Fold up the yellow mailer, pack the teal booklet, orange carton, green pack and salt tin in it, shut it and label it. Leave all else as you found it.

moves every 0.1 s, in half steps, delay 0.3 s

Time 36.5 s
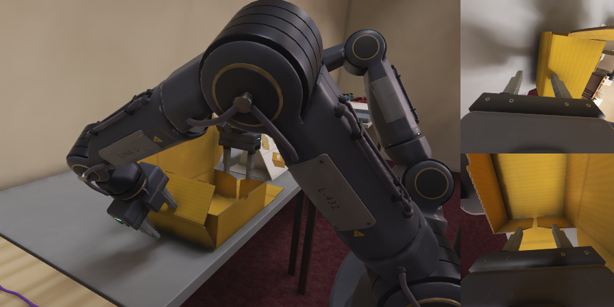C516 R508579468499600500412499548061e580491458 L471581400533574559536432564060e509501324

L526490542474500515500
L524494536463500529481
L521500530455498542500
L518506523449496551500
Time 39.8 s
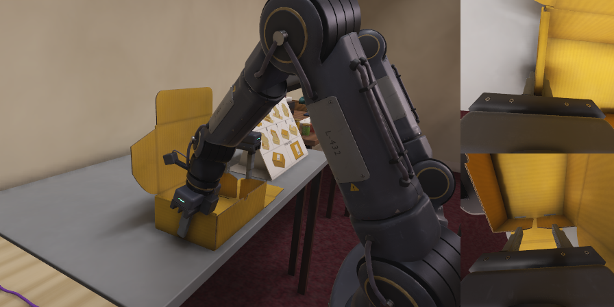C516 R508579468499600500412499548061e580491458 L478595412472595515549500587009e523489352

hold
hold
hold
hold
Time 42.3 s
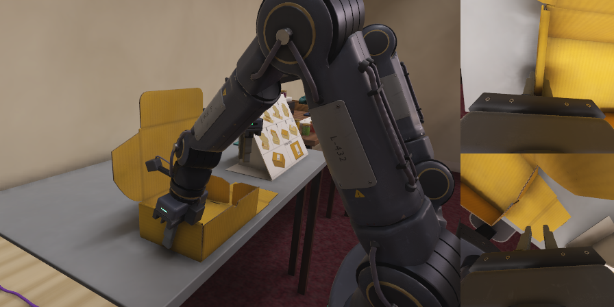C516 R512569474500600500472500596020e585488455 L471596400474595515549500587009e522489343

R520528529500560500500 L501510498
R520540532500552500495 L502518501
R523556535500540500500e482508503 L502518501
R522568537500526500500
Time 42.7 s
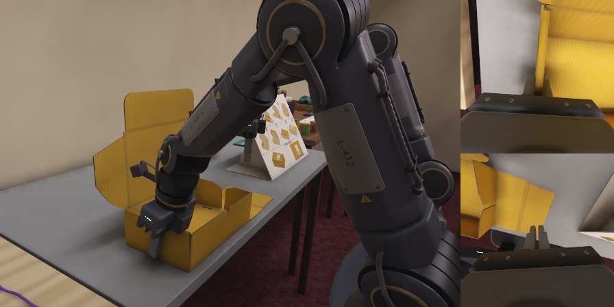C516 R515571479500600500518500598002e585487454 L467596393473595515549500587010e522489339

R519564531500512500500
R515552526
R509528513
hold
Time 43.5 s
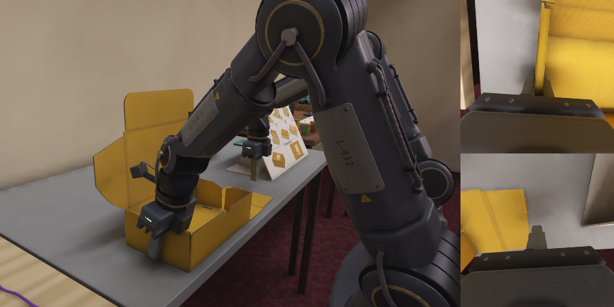C516 R522590490500600500549500587000e580491457 L467596393474595514549500587013e521489339

R500542493503502499500
R498544492
R496530491
R496516488
R493504484
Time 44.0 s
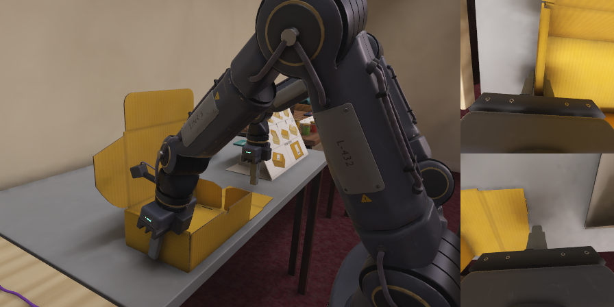C516 R522595489500600500549500587000e578492458 L467596393474596514549500587013e521490339

R492494486497500501500
R497486493493500503500
R495474492487500509500
R495466490481500512500
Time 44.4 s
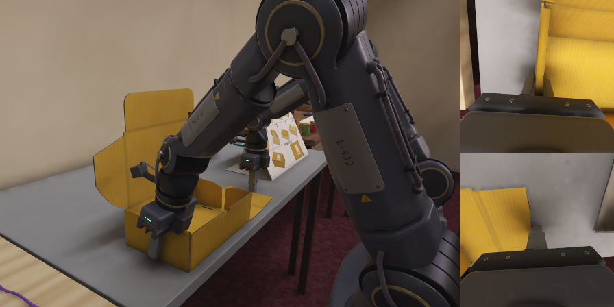C516 R520599487500600501550499587000e575493457 L467596393474595514549500587013e521489340

R490458482477498514500
R487456475472498515500
R483456466468500518500
R479460458466500521500
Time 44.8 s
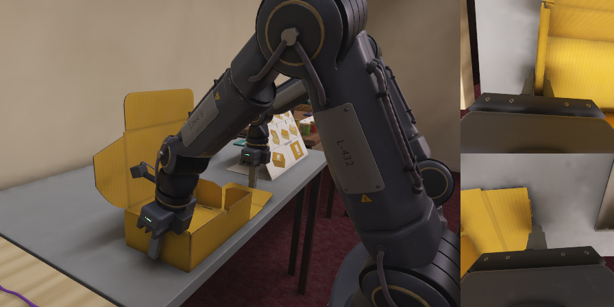C516 R520595486496600493550508586000e579492460 L467596393474595515549500587013e521490339

R474470451466498521500
R472486447467498519500
R474504451468500518500
R479524458474502515500
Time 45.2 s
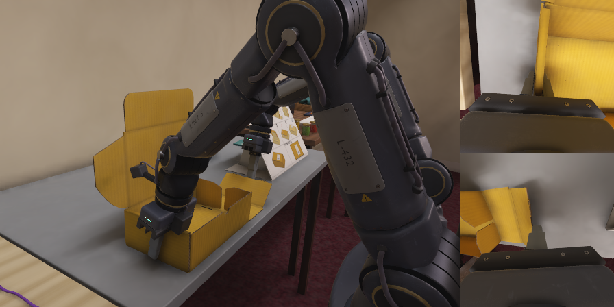C516 R517586482484595472547532582000e586491465 L467596393474595515549500587013e521490339

R485544472485500509500
R491556480
R498546492497500501500
R498520492498500499525
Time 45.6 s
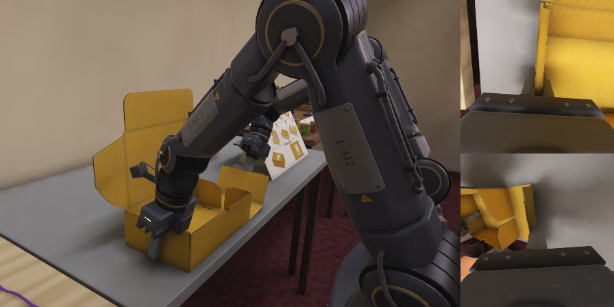C516 R512586473473584453542554573000e586494470 L467596393474596514549500587013e521490339

R493478484500500500500
R488442474500500500540
R479428458499500502540
R474436451499500502540
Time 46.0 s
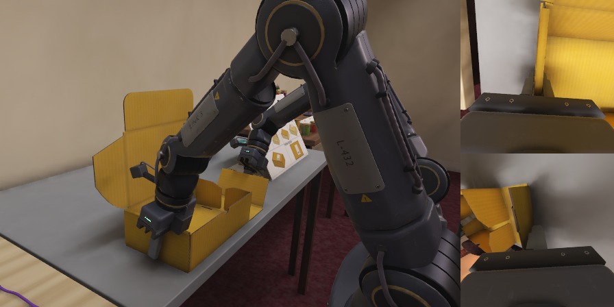C516 R511595471472582450541557571000e582498473 L467596393474596515550500587013e521490339

R481460462500498500540
R492486486500498500530
R499498497500500500500
R501500498
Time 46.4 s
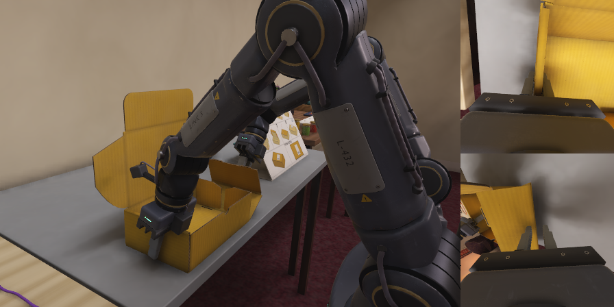C516 R507582464472582450541557571030e586493468 L467596393474595515550500587013e521490339

hold
R499502494498500503500
R491512480478500512500
R482520465460500522497
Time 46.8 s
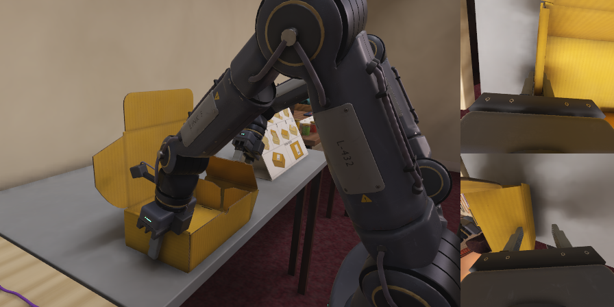C516 R507580462472582450541557571060e586493467 L467596393474596515550500587013e521490339

R477514457471500517500
R475500456492500505486
R475492454511500493500
R477492457525500487484
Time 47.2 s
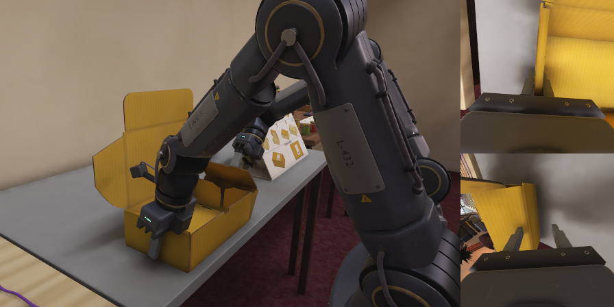C516 R505582459465570438535571561060e585496472 L467596393474596515550500587013e521490339

R481496462544500483500e484466424
R483500466561502482500
R487502471570504487500
R489502476566506492496
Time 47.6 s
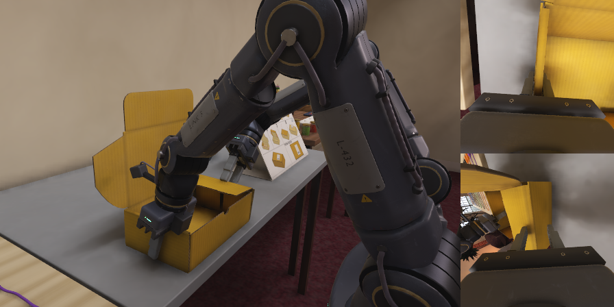C516 R500580450466572440536569563039e583495468 L467596393474596515550500587013e521490339

R492500486545506495500
R496504495524504499500
R498524499529506499500
R498546499546508498500
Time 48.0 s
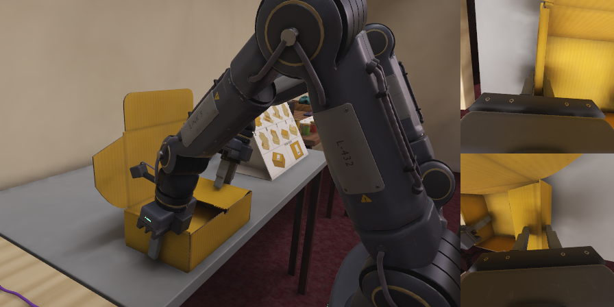C516 R496580444473594479543531585035e580487448 L467596393474596515549500587013e521490340

R500558500540508499500
R500560500524506503500
R500556500
R500544500503500502485
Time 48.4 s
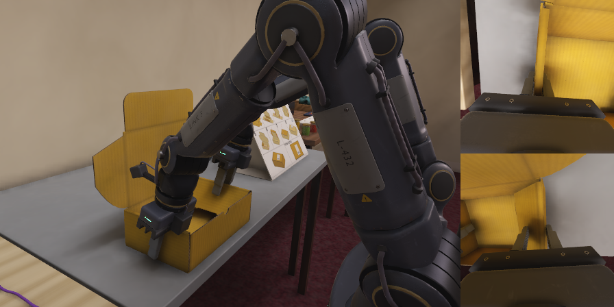C516 R496584444474597505547508588036e577487435 L467596393474596515549500587013e521490339

R503526507
R507512511500500500476
R509500515
R510498518501500498490
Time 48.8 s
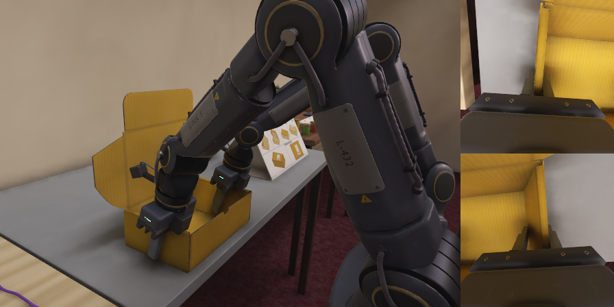C516 R496594444473595516550500587035e572489428 L467596392474596514549500587013e521490340

R508496514504500498490 L500516500
R505494510504500498492
R505494508503502499493
R504496505501502498491
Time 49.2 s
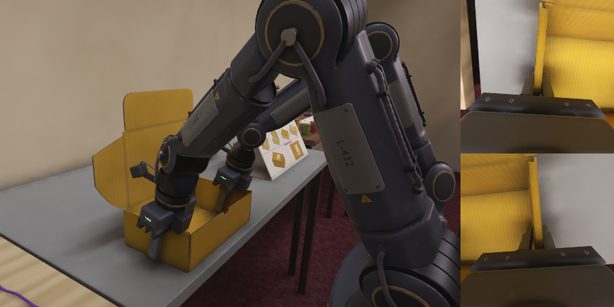C516 R497595446472595514549501587016e573489430 L467596393474595515549500587013e521490340

R502498504501500498480
hold
hold
hold
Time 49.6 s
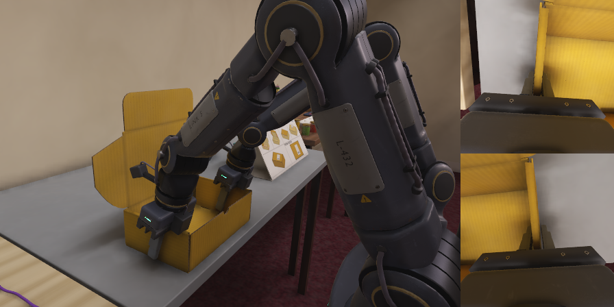C516 R498594446473595515549500587013e573489430 L467596393474595514549500587013e521490340

hold
R501498503
R501510503
R502522504
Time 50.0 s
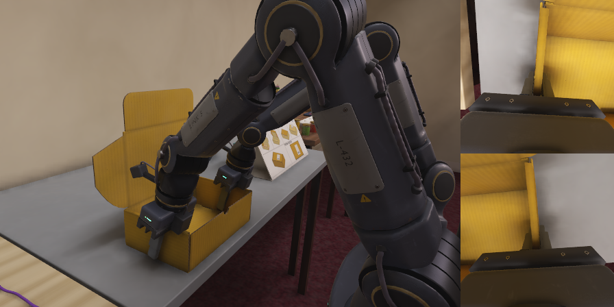C516 R498595447474595515549500587009e573489430 L467596393474596514549500587013e521489340

R502528504
R502534504
R502536504
R504534505501500498510
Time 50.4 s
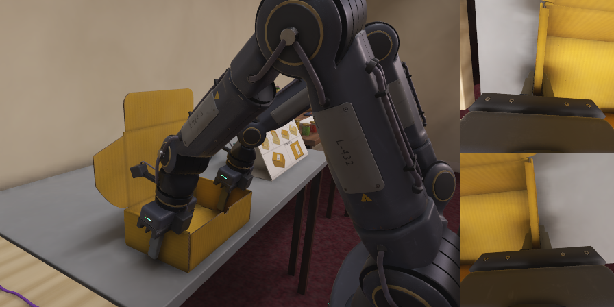C516 R498595447473595515549500587009e573489430 L467596393474595514549500587013e521489340

R504534505501500498504
hold
hold
hold
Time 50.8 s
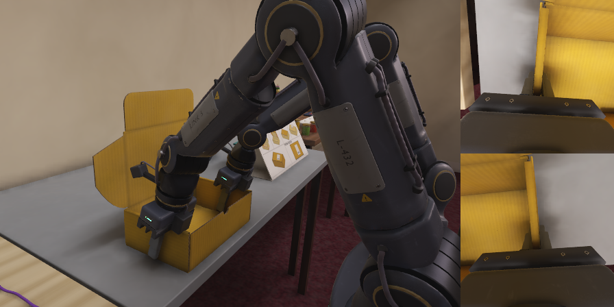C516 R498596447473595515549500587009e572489430 L467596393474596514549500587013e521490340

hold
hold
R500528504
hold
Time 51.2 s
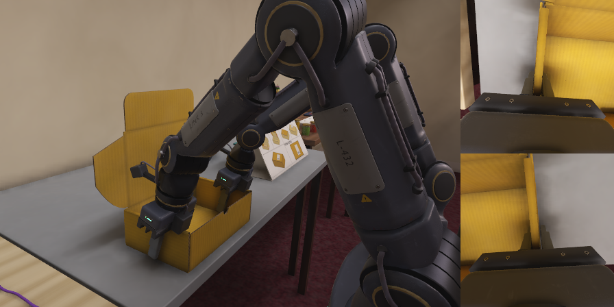C516 R498597447475596514549500587013e572489431 L467596393474596514549501587013e521490340

R498522503
R498516503
R498514503
hold
hold
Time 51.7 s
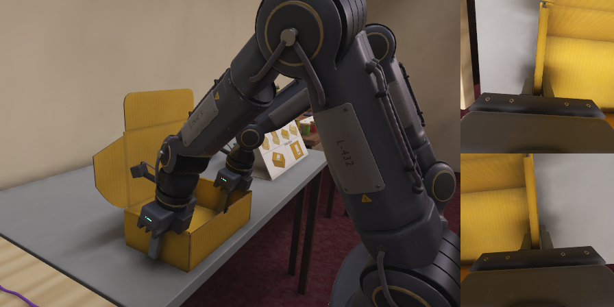C516 R498597447476596514549500587013e571490431 L467596393474596514549501587013e521490340

R498506503502502504517 L501506498503500502517
R498494503502502504523 L503492499503500502523
R498466503 L502466497502500504500
R500436500502500504538 L503436499502500504535
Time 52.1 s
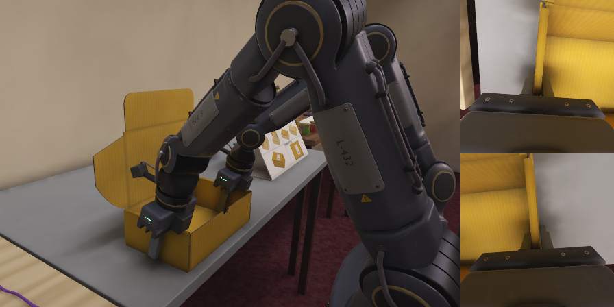C516 R498596447475596514549500587013e572489431 L467596393474596514549500587013e521490340

R504408500 L503408499
R505394503502500501536 L501394498500500500524
R504388505 L499388497500500500500
R503394507500500500500 L499394494
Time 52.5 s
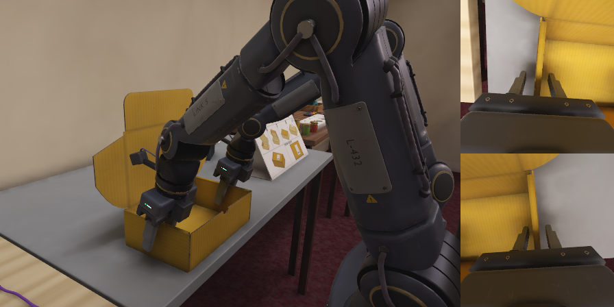C516 R498587447474595515550500587041e576487430 L467587392473595515549500587051e525488336

R504434505 L500434496
R503476502 L501476498
hold
hold
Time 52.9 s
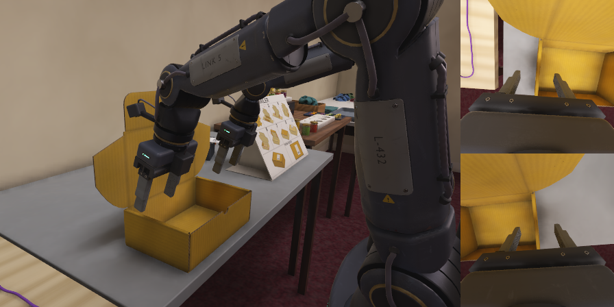C516 R498565448473595516550500587070e587483433 L466565391473595515549500587070e534485329

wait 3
R502502501
L500502500
hold
hold
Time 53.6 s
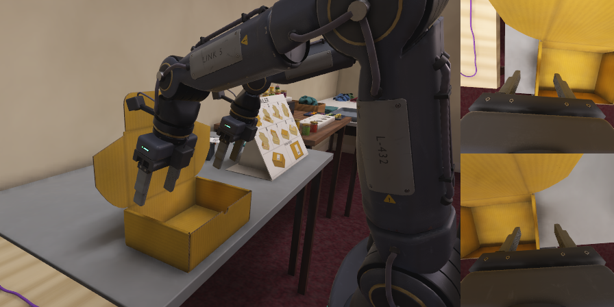C516 R499564448473595516550500587070e588482433 L466564391473595515549500587070e534484329

hold
R534488517498500499504 L524480465498500496500
R568474535498500496514 L546460430495500490500
R593464544495500492500 L562448409492502486500
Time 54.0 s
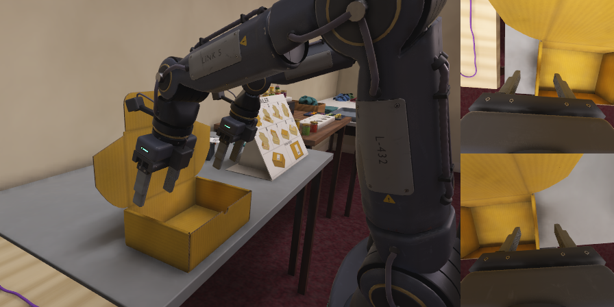C516 R498564448473595516550499587070e588482433 L466564391473595515549500587070e534484329

R597466544495500490523 L566452402489502484500
R601466546493500489500 L567458396488500481500
R601464542493500489510 L571466398488500481500
R604464541494500487500 L577480399488502481500
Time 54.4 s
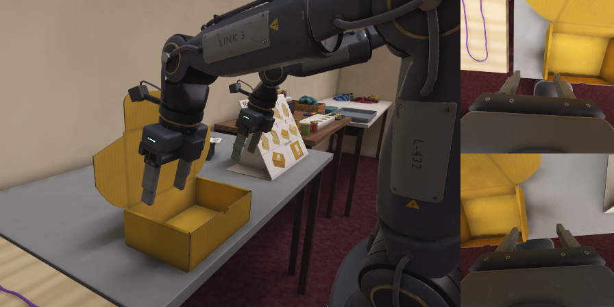C516 R513559455477596513550500587087e599480439 L475556376480597511550500587070e543483321

R608466539494500487506 L582494403488502481500
R609470537494500487500 L570522421491500485500
R607474536494500487500 L551542449495500490500
R608480539494500487500 L528532475
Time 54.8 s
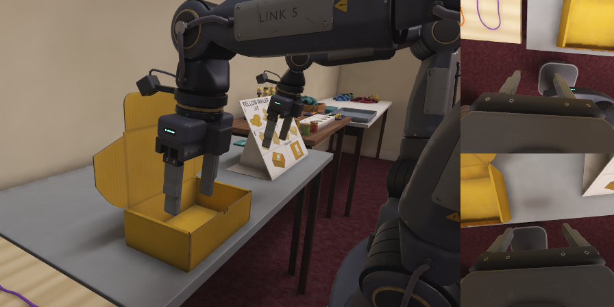C516 R534551464485598508549500587109e617481448 L491550355493600504550500587070e557484311

R608492539494500487500e580538538 L510510492
R602510540493500489500 L504500498498500499500
R598526540493500489500
R574544532496502491500 L500500500
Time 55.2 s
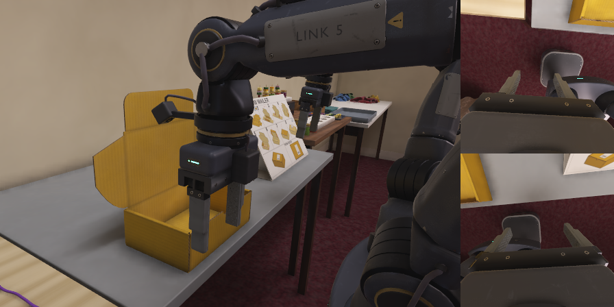C516 R557547472493600504549500587110e637486457 L499556346499600501550500586070e566486306

R548552521
R524536510
hold
hold
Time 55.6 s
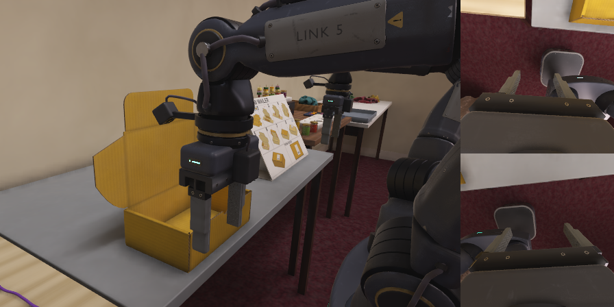C516 R575554480499600500550501587110e651494462 L500556345500600500550500586070e566486306

hold
R501500498
hold
hold
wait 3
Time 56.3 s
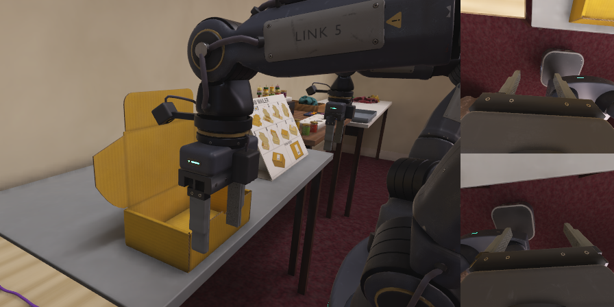C516 R577557481500600500550500587110e653495462 L500556345500600500550500587070e566486306

R500498500
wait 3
R500496500 L501498498
R500490500e500492504 L501490498e502488504
R501478498e501480506 L501478498e502476504
R501468498e501468503 L500466500e501464503
R501458498e500460500 L500458500e500460500
R500450500e500458500 L500450500e500458500
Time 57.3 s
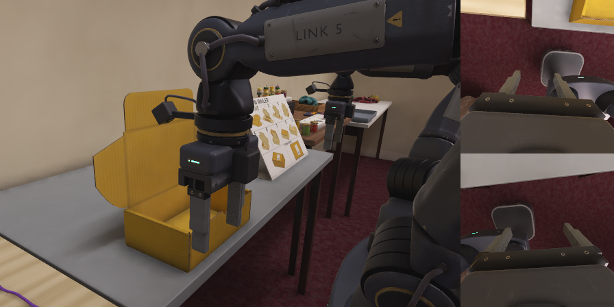C516 R577556481500600500550500587110e653495462 L500556345500600500550500586070e566485306

R500446500e500456500 L501446498e501458498
R501448498e500456500 L501450498e501458498
R501456498e500458500 L501458498e500458500
R500456500e500458500 L502458501e500458500
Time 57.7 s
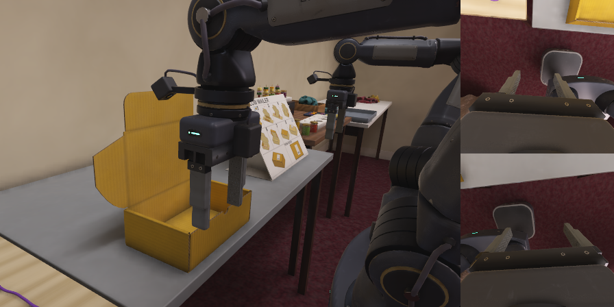C516 R577547481500600500550500587110e653487462 L499547345500600500550500586070e566477307

R500460500e500458500 L502460501e500458500
R501460498e500458500 L500458500e500458500
R501456498e500458500 L501456498e500458500
R500458500e500458500 L501458498e500458500
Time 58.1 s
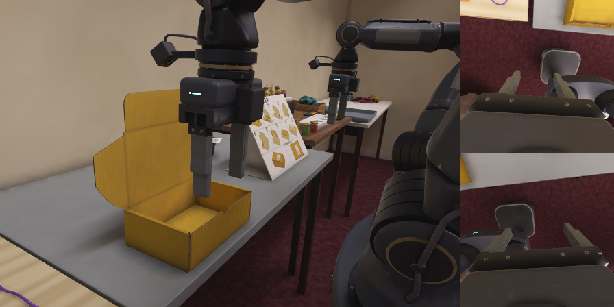C516 R577537481500600500550500587110e653478462 L500537345500600500550500587070e567468306

R500460500e500458500 L501460498e500458500
R501458498e500458500 L500458500e499458502
R503456499e500458500 L500458500e500458500
R503460499e500460500 L501460498e500460500
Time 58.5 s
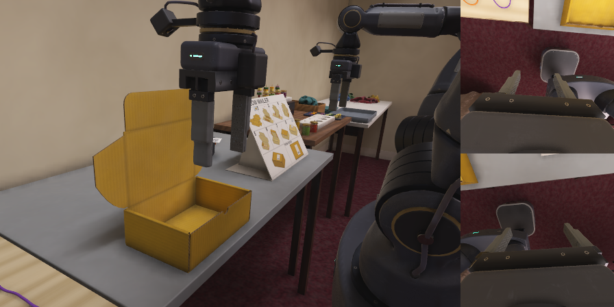C516 R577528481500600500550500587110e653469462 L500528345500600500550500586070e567459306

R500460500e500460500 L501460498e500460500
R500460500e500460500 L501460498e500460500
R501460498e500458500 L500460500e500460500
R501460498e500458500 L500460500e500458500
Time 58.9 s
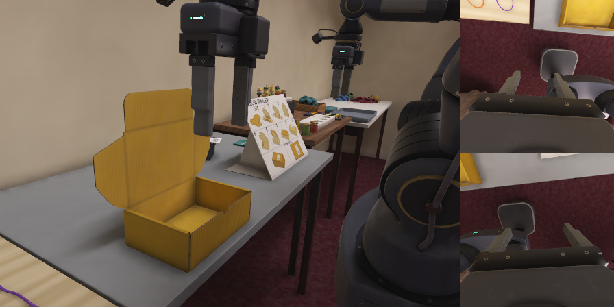C516 R577519481500600500550500587110e653460462 L500519345500600500550500586070e567450307

R501462498e500458500 L502462501e499456502
R500472500e499460502 L503472499e499460502
R500484500e500474500 L501484498e500474500
R501494498
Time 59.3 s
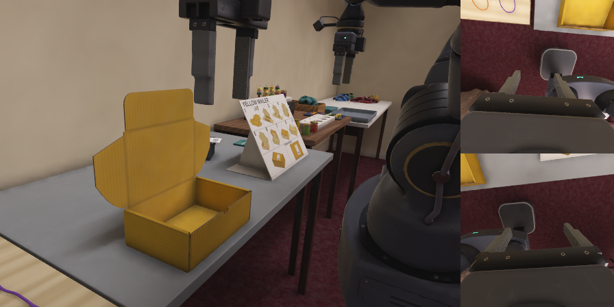C516 R577510481500600500550500587110e653451462 L499510345500600500550500587070e567441307

hold
hold
hold
hold
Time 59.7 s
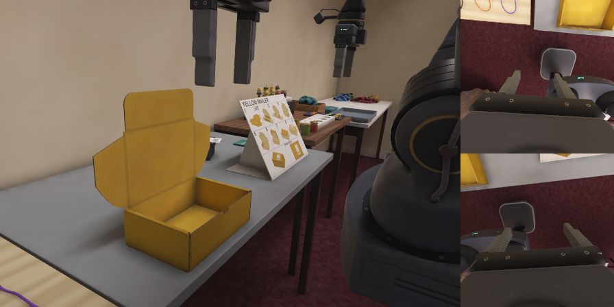C516 R577507481500600500550500587110e653446462 L500507345500600500550500586070e566435307

B500499501
B502493507
B505484517
B508475526
B511466535
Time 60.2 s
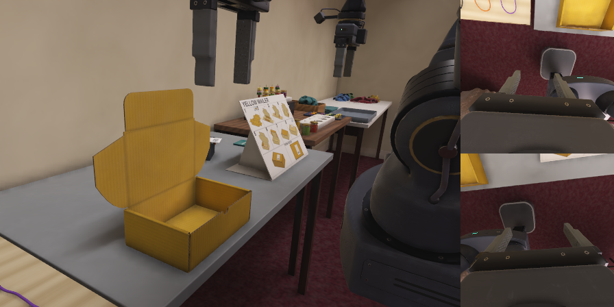C516 R577506481500600500550500587110e653446463 L500507345500600500550500587070e567435307

B514458543
B517450552
B519445558
B521440563
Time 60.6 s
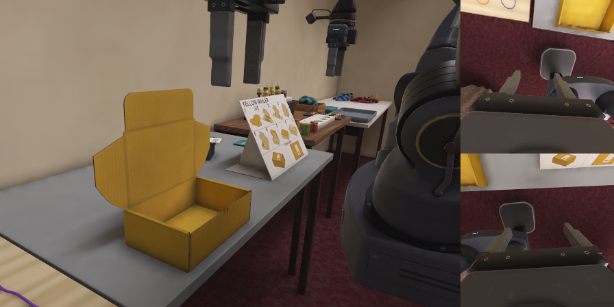C516 R572506488500600500543500590110e649446476 L504507348500600500544500590070e574435314

L500498504 B522438565
B523436567
B524434569
B523436567
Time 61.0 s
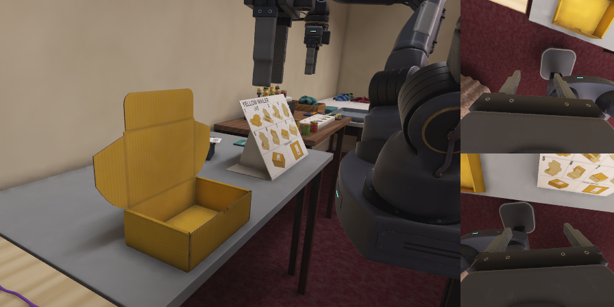C516 R557506506500600500527500596110e635446507 L515506356500600500528500596070e589435335

B522436567
B520442562
B520444559
B517451551
